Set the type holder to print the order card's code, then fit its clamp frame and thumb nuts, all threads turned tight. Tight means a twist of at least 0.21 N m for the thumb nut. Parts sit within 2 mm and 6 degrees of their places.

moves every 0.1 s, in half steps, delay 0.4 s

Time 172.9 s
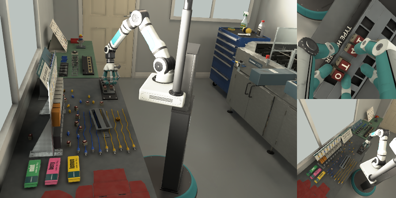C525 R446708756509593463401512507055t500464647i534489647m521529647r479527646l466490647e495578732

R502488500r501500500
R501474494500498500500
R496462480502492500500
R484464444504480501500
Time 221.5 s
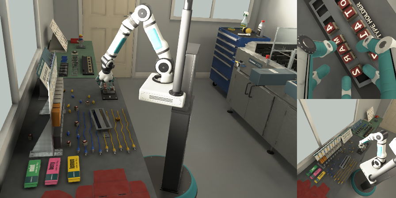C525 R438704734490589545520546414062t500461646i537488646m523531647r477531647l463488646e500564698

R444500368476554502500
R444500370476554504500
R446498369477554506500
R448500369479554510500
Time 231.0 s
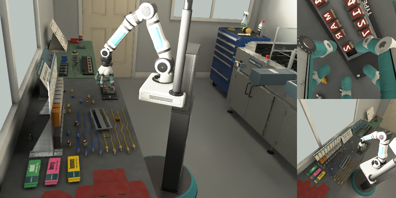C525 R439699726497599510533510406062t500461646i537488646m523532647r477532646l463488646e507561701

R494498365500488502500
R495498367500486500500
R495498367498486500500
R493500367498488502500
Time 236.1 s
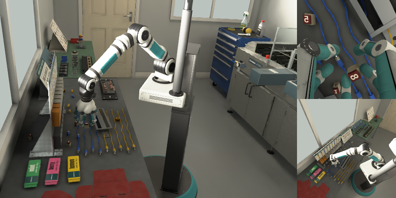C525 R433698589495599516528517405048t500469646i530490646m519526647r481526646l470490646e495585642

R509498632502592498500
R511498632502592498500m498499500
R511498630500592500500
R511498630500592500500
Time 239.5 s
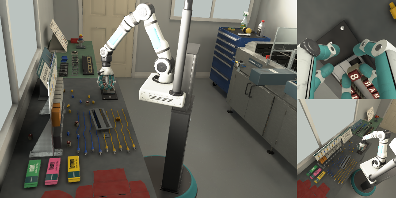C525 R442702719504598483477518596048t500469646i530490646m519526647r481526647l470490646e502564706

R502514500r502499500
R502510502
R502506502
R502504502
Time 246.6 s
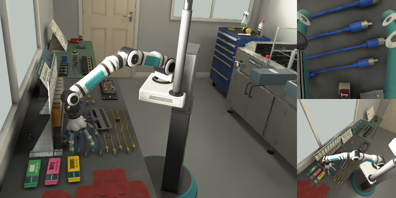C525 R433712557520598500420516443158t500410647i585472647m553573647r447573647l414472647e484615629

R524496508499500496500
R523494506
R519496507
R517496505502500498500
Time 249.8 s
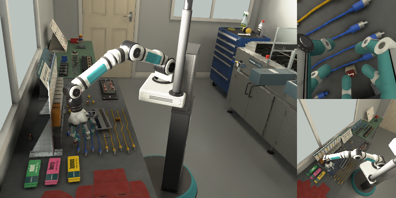C525 R434703559520598500409518463054t500459646i531490645m519526644r481526644l469490645e486607631

R495504505504510501500
R495506505502510502500
R495504505502510502500
R497504505502510502500
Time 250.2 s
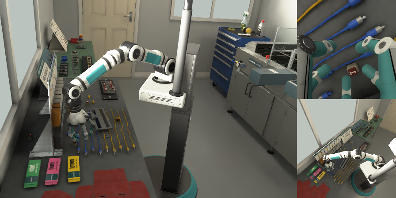C525 R433704560519598500406518471061t500461647i536488646m522531646r478531646l464488646e486608631

R496504503502510502500
R496504503502508502500
R498504502502508502500
hold
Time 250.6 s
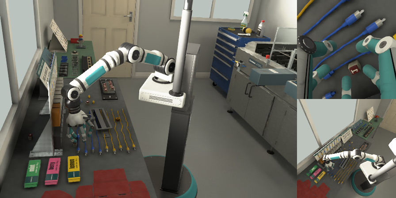C525 R431706560518598502404518479062t500461647i537488646m523531646r477531647l463488646e485610631

R502498502
hold
hold
R503514504t500502500i499500500m500499500r501498500l501501500
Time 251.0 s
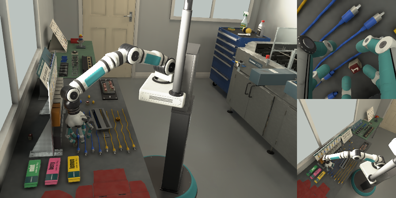C525 R430707560517598502403518486062t500461647i537488646m523531646r477531647l463488646e484611631

R503528504t500505500i496501500m498497500r503496500l504502500
R502530502
R502522502t500505500m498497500r503496500l504501500
R502512502i496501500m498497500r502497500l504501500
Rt500501500i499501500m499499500l501500500
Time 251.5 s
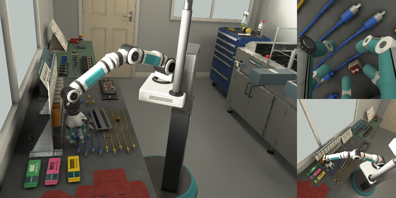C525 R430708561517598502403517486061t500461647i537488646m523531646r477531647l463488646e484612630

Rt500501500i499501500m499499500l501500500
Ri499501500m499499500l501500500
Rr501499499
hold
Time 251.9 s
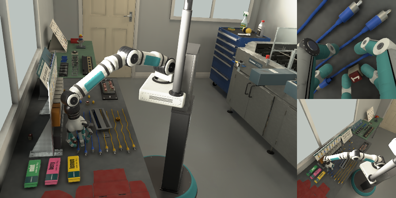C525 R430714561517598502403518486051t500467647i532489646m520528646r481526647l468490646e483614630

Rt500501500r502498500
R502494502r501499500
R503478504m499499500r500501500
R504458509500504500500r500501500
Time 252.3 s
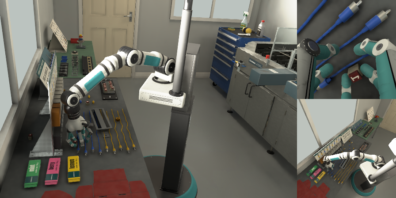C525 R430714561517598502403518486049t500468647i531490646m520527646r481526646l469490646e483614630

R504442536500518500500m498498500
R508438566500532500500t500499500
R508456592500546500500
R509482610500556500500r501501500
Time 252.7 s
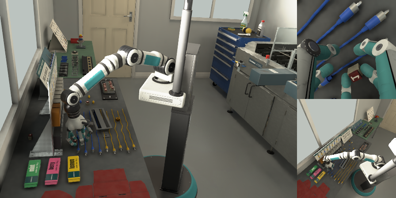C525 R430711561517598502403517486048t500469647i531490646m520527646r481525646l469490646e484613630

R509496620502560500500
R510498626502562500500
R511498628502564500500r501500500
R511498628500566500500
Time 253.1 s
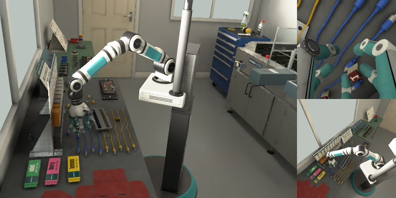C525 R431701576517598497402517513048t500468647i531490646m519525647r481526647l469490646e486596639

R511498628500564500500m498500500
R513498630502564500500
R513498628502564500500
R511498628502564500500r502499499
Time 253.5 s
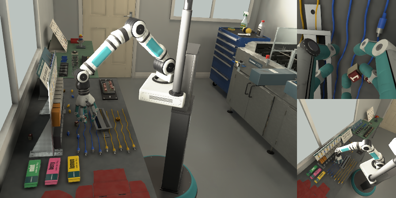C525 R433701603514598490419517556049t500468647i531490646m519525647r481526647l469490646e490580655

R511498628502564500500
R510498626500564500500
R512498626500564500500
R512500626502564500500r502499500
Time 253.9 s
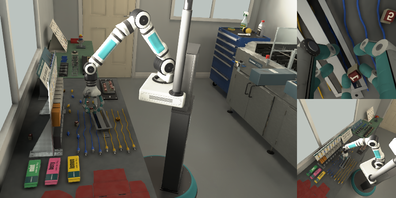C525 R435701630508598484456518588049t500468647i531490646m519526647r481527647l469490646e496569670

R511512620502560500500
R509528608502554500500
R505540574502538500500
R502544536502518500500
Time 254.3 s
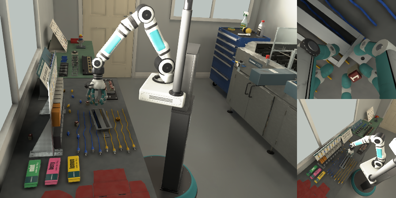C525 R437701658500598482502518598048t500468647i531490646m519526647r481526646l469490646e502563682

R502536512m499500499
R503522504
R502514502
R502510502
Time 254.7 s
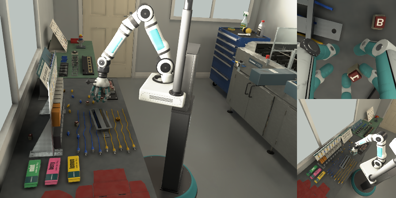C525 R438708677494598483536518592048t500468647i531490646m519526647r481526647l470490646e502563690

R502504500
R502500500r502500499
Rm498500500
R502498502
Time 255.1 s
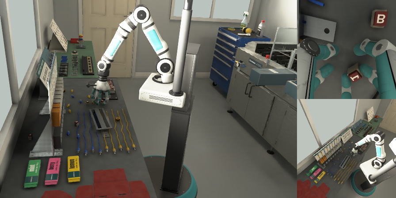C525 R438713678494598484536517592048t500468647i531490646m519526646r481525647l470490646e497565690

hold
hold
R502498500t500499500i501499500m499501499r501501500l499500500
R500498498t500495500i504498500m501504499r498505500l495499500
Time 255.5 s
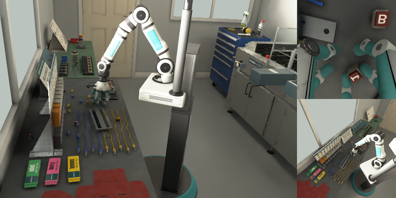C525 R438714678494599484536517592048t500468647i531490646m519526646r481525646l470490646e496566690

R500496498t500493500i506498500m503506499r497507500l493498500
Rm504507500r496508500
R502496502t500497500m503504500r497504500l497499500
R502494502m502501501r498501500
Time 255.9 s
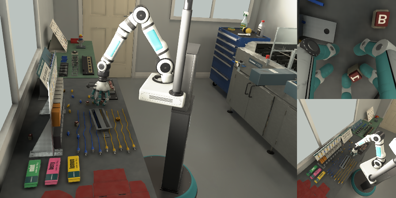C525 R438714678494599484536517592049t500467647i531490646m519527646r481526646l469490646e496566690

R502492502r499499500
R504488501
R504474501m500499500r500499500
R502458502500498500500
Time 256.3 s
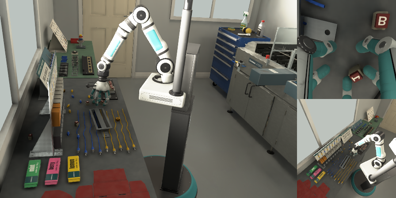C525 R438713677494599484536517592063t500461647i537488646m523533646r477533646l463488646e496566690

R501442504500484500500
R503438506502464500500
R504458509502442500500
R504484511502424500500
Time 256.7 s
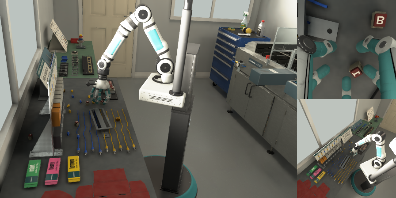C525 R438709677494599484536517592063t500461647i537488646m523532647r477532646l463488646e499564690

R504498511502416500500
R504498513502414502500
R506498513502414502500
R506498513502414502500
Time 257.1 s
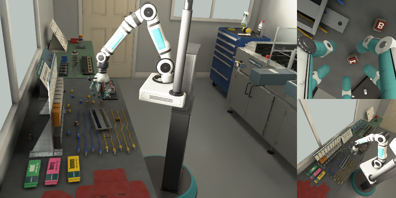C525 R438699679499599484504516599063t500461647i537488646m523532647r477532646l463488646e507561691

R506498511502414502500
R506498511502416502500
R508500511502416502500
R506500511501414504500
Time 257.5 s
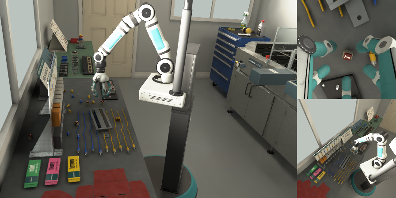C525 R439699681508599488444514581063t500461647i537488646m523532647r477532646l463488646e504562691

R506498513501414504500
R506498513500414502500
R508498511500414502500
R508498511498414502500
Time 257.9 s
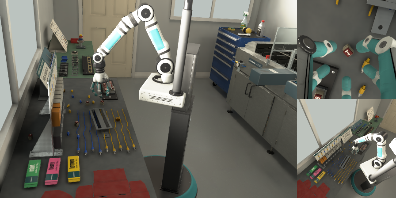C525 R440699684511599496406512532063t500461647i537488646m523532647r477532646l463488646e503562690

R508498513498416502500
R506500513498416502500
R508512513498416502500
R508526511498420502500
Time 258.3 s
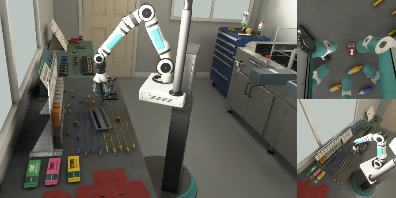C525 R441699686510599503406510468063t500461647i537488646m523532647r477532646l463488646e504562689

R506538509498442502500
R503540508498466500500
R503524504500484500500
hold
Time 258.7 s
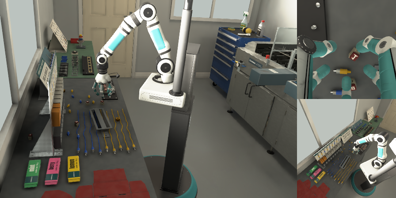C525 R442701689505600506443508418063t500461647i537488646m523532647r477532646l463488646e506561689

hold
hold
R503514504498498500500t500502500i499500500m499499500r501499500l501500500
R503528506498494500500t500505500i496501500m497496500r503496500l504501500
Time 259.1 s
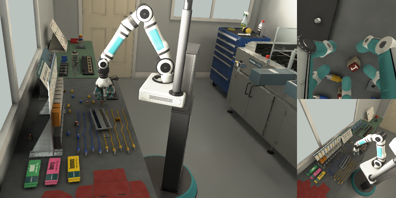C525 R443708690503600507463507407063t500461647i537488646m523532647r477532646l463488646e501563689

R503530504t500505500
R502522502500498502500t500505500m497496500r503496500l504501500
R502512502i496501500m497496500r502496500l504501500
Rt500501500i499500500m499499500r501499500l501500500
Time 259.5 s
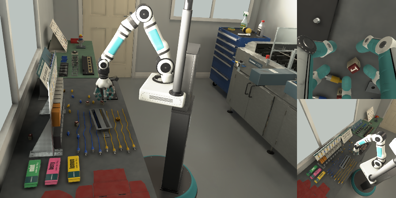C525 R443710690503600506464507407062t500462647i537488646m523532647r477531646l463488646e500564689

R502498502500500500500t500501500i499500500m499499500r501499500l501501500
Ri499501500m499499500r501499500l501501500
hold
Rl501500500
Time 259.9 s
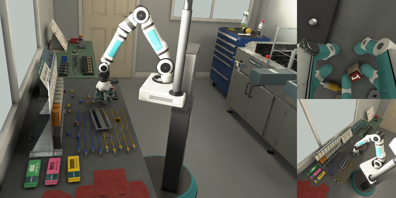C525 R443714690502600506466507406050t500467647i532489646m520527647r480527646l468489646e496566689

Ri499500500
R502496502
R502480502
R502458510500498500500
R496434537500492500500r501500500
R491424573500484500500
R485444608500476500500r502499500
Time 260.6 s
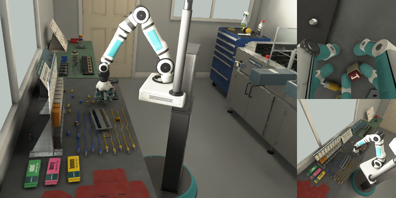C525 R443714690502600506466507406049t500468647i531490646m519526647r481526647l469490646e496566689

R481472631500472500500
R479492642500470500500m499499499
R479498644502468500500m498499499
R481500644502468500500
